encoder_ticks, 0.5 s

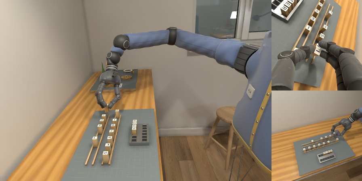R joints 105 58 -99 107 -53 28 125, 776 -200 112, 10 65 -75, 88 30 37, 10, tips 0 -17 177, 15 14 178, -15 17 178. Torso joints 490. Base. Camera 559 710 543, 7 -93 -37, -100 -5 -6
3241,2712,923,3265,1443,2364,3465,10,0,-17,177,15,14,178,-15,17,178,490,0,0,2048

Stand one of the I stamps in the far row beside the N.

3253,2673,977,3428,1464,2266,3658,0,0,-14,176,15,14,178,-15,13,177,490,0,0,2048
